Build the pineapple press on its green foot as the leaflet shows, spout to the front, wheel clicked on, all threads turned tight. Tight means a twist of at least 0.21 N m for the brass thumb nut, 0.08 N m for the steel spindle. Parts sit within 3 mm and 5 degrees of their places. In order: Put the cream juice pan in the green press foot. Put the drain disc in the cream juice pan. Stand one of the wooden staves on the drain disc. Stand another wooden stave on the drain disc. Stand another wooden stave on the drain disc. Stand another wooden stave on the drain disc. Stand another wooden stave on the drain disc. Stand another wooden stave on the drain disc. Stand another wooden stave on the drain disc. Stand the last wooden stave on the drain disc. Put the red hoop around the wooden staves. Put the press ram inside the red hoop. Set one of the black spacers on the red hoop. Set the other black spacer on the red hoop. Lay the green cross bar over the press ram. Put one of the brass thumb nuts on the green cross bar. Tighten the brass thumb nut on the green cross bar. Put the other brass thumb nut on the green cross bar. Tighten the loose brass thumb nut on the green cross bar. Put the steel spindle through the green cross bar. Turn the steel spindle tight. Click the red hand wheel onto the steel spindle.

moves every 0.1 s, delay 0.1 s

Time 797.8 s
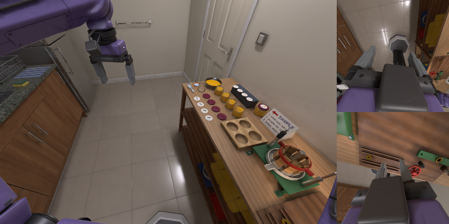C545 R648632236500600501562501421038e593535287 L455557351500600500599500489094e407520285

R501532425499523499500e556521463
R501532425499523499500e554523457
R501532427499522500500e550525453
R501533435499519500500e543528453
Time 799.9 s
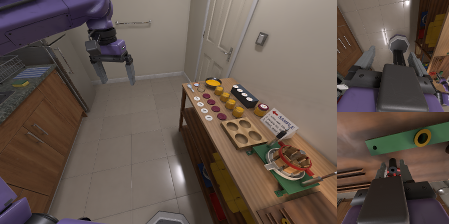C545 R649667193499600500521500402038e629556252 L455557351500600500599500489094e407520285

R500500500499500500462
hold
hold
hold
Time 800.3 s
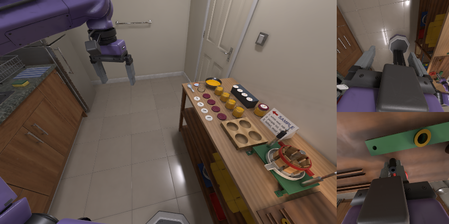C545 R649667192500600499521499402021e629556253 L455557351500600500599500489094e407520285

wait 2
R500491501
R500480504501499500500
R501463515500494500500
R502453530500487500500
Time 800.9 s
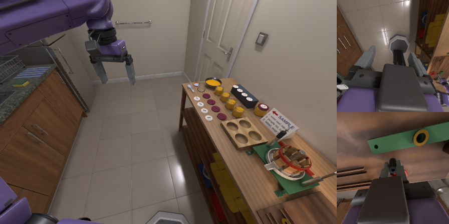C545 R649663193500600500522500402021e628555254 L455557351500600500599500489094e407520285

R504450548500478500500e467470548
R505453561500473500500e459471551
R506458569500469500500e454474549
R506460572501468500500e450475544
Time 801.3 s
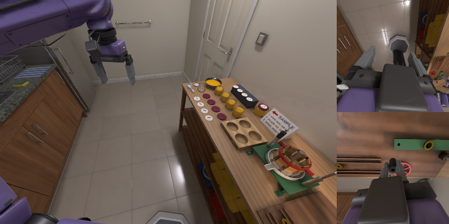C545 R651646210500600499546499411021e619545268 L455557351500600500599500489094e407520285

R506460571501467500500e448478538
R506460571500467501500e448481532
R506459571500467501500e449483526
R506459572500467501500e452484519
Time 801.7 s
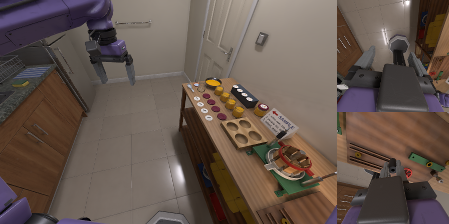C545 R653632234501600499576499435021e601537283 L455557351500600500599500489094e407520285

R507459572501467500500e456486514
R507460572501468500500e461487509
R507460571501468500500e466489505
R506460571500468500500e472490502
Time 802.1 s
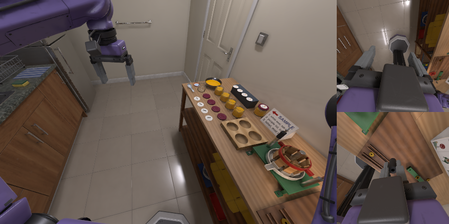C545 R656616262501600500597499474021e581532289 L455557351500600500599500489094e407520285

R506460570500468500500e479491499
R506462568500469500500e486492498
R506470560500474500500e494496498
R505481550501480500500e499499500
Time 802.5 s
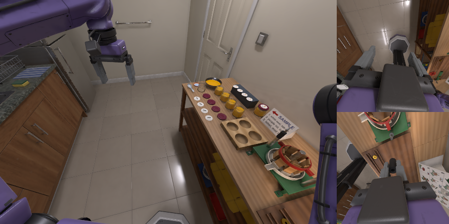C545 R657604283501600499600499507021e576529289 L455557351500600500599500489094e407520285

R503497533501488500500
R502508518
R501510507
hold
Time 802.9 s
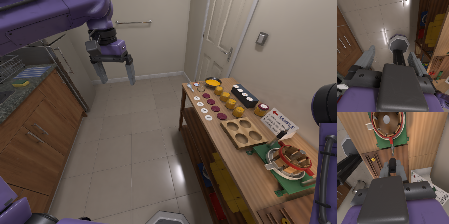C545 R658603294501600500598499521021e576530290 L455557351500600500599500489094e407520285

R500501500
hold
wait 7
R500501500
R501502500
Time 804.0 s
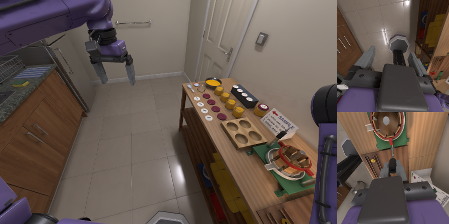C545 R658604295501600500598499521021e576530290 L455557351500600500599500489094e407520285

R501503501499500501500
R501504501
R501506500
R500507499
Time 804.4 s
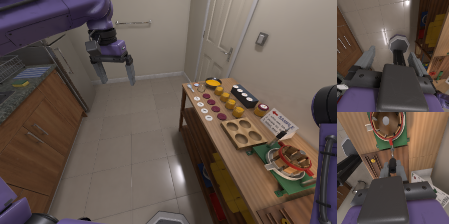C545 R659605295500600499598500521021e577531290 L455557351500600500599500489094e407520285

R500507499
R499506500
R500506500
R500507500
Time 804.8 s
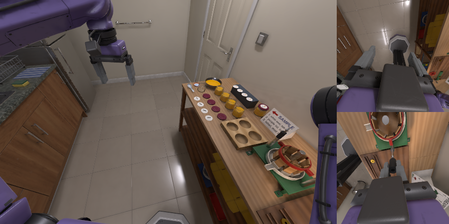C545 R659608295500600499598500521021e577532291 L455557351500600500599500489094e407520285

R500507500
R500507500
R500506500
R500506500
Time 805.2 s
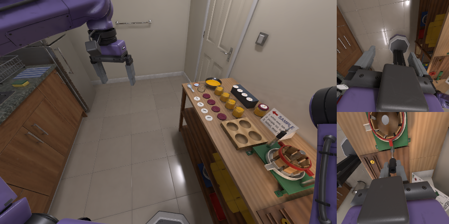C545 R659610295500600499598500521021e578533291 L455557351500600500599500489094e407520285

R500507500
R500507500e500505503
R500507500e499506504
R500506500
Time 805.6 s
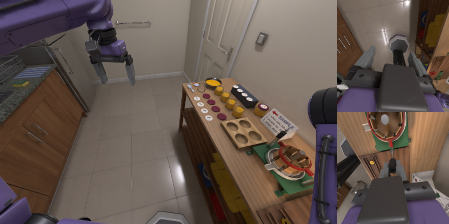C545 R659612295500600499598500521021e578533292 L455557351500600500599500489094e407520285

R500506500
R500507499
R500507499
R500507500
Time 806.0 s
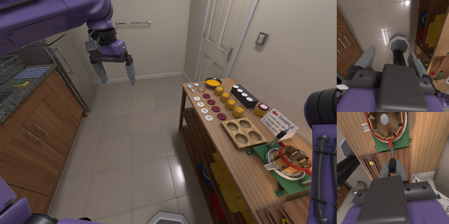C545 R659615295500600499598500521021e579535293 L455557351500600500599500489094e407520285

R500505500
R500504500
hold
hold
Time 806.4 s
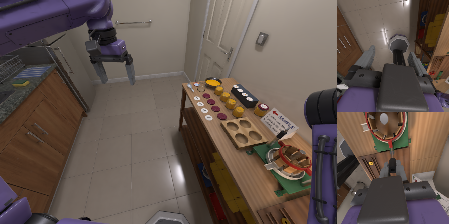C545 R659616295501600500598500521021e579535293 L455557351500600500599500489094e408520285

R500505500
R501506500500500500500
R500506500
R500506501
hold
R499506500
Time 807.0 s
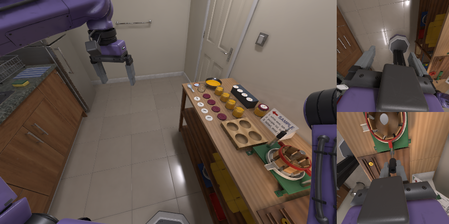C545 R659616295501600500598499521021e579535293 L455557351500600500599500489094e408520285

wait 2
R500506499
hold
R501506500
hold
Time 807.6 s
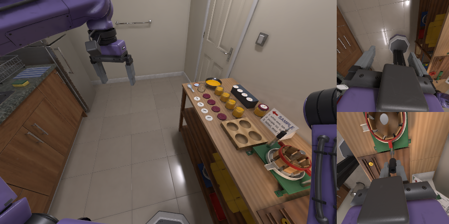C545 R659615295501600500598499521021e579535293 L455557351500600500599500489094e408520285

hold
R500506500
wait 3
R500508500499500501500
R500509500
hold
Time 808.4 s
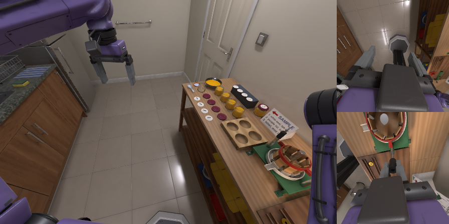C545 R659616295501600500598499521021e579535293 L455557351500600500599500489094e408520285

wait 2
R501510500
R501511500
hold
R500511501
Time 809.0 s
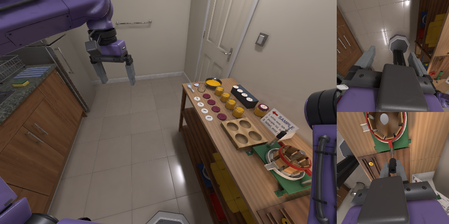C545 R660616295501600500598499521021e580535293 L455557351500600500599500489094e408520285

hold
R499511500
hold
R500511499
hold
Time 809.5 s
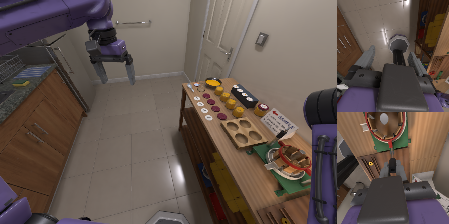C545 R660616295502600500598498521021e579535293 L455557351500600500599500489094e408520285

R501511499
hold
R500499500
hold
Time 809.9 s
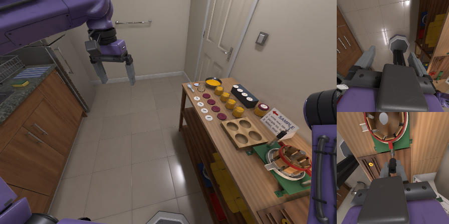C545 R658619294500600499598501521021e579536293 L455557351500600500599500489094e407520284

hold
R500500500
hold
hold
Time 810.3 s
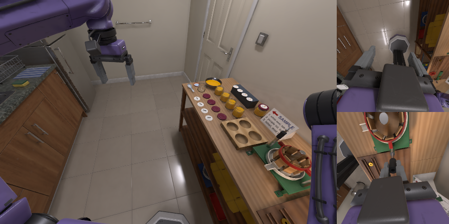C545 R659618295500600499598500521021e579536293 L455557351500600500599500489094e407520285

hold
R500506499
R500514500
R500523500e504512506
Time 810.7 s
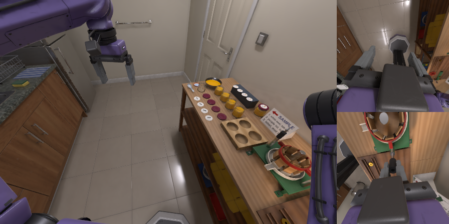C545 R659619295500600499598500521021e580537293 L455557351500600500599500489094e407520285

R500528500e505515507
R500527499e505514506
R500522500e505510504
R500516500e503507503
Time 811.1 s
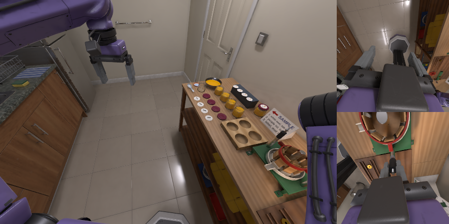C545 R659627295500600499598500521021e581540295 L455557351500600500599500489094e407520285

R500510500e502505502
R500506499e501503501
R500502500500500500513e500501500
Re500501500
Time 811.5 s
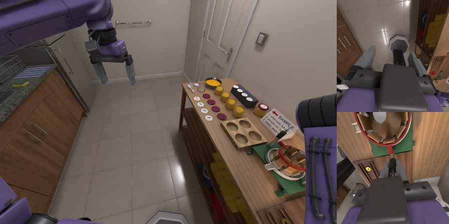C545 R659632295500600499598500521021e582542296 L455557351500600500599500489094e407520285

R500500500
hold
hold
hold
R500492500
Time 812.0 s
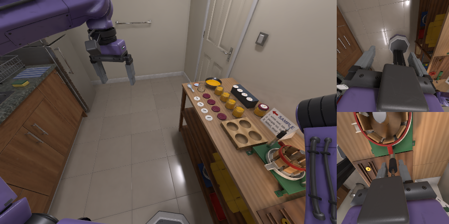C545 R659632295500600499598500521034e582542296 L455557351500600500599500489094e407520285

R500481500
R500462499
R500448496500502500518e490477490
R502448489501510500500e492478490
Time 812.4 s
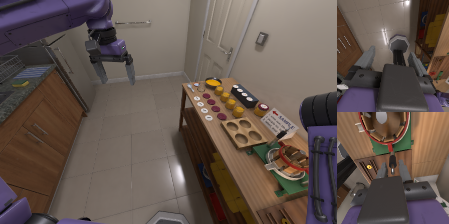C545 R659624295500600499598500521034e581539294 L455557351500600500599500489094e407520284

R503459483500519500500
R504476482500522500500
R504488486500518500500
R503496491500511500500
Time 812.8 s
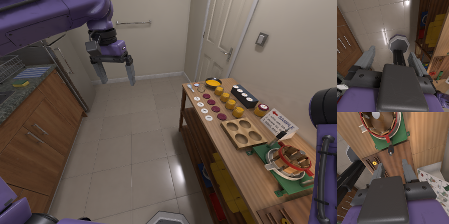C545 R660610290501600500600499501052e579533292 L455557351500600500599500489094e407520285

hold
hold
hold
B500500499
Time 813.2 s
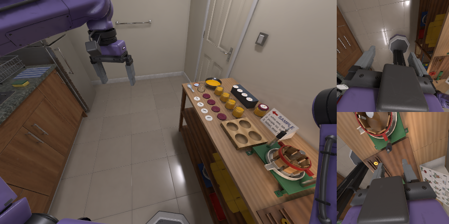C545 R660610288501600500600499494052e579532291 L455557351500600500599500489094e407520285

B500500491
B500500476
B500500458
R502501498 L503500500 B500500443
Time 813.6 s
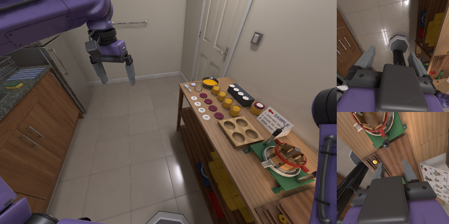C545 R661610288501600499600499494052e579532292 L455557351500600500599500489094e407520283

B500500433
R502501498 L503499500 B500500429
B500500430
B500500436
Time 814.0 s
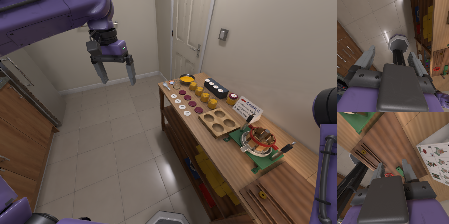C545 R660610288500600499600499494052e577532293 L455557352500600500599500489094e406520282

B500500446
B501500461
B501500478
R498499502 L498501500
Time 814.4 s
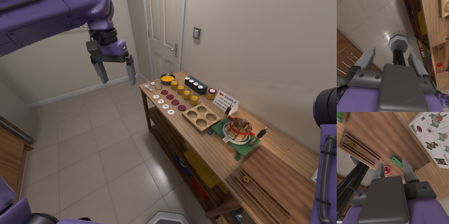C545 R660610288500600500600500495052e579532291 L455557352500600500599500489094e407520285

L497501500
hold
hold
hold
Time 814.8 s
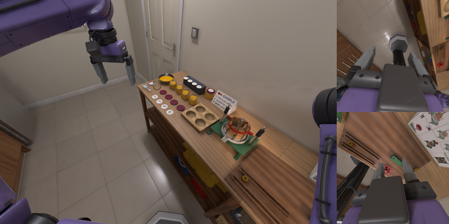C545 R660610288501600500600499495052e580532291 L455557351500600500599500489094e408520285

R501501500
hold
L499500500
hold
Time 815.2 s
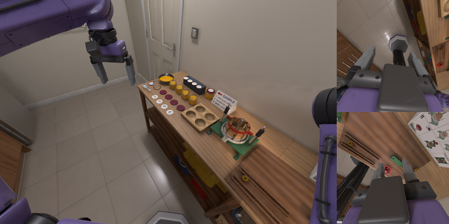C545 R660610288501600500600499495052e579532291 L455557351500600500599500489094e407520285

hold
hold
hold
R501504495500507500500
R502510490500517500500
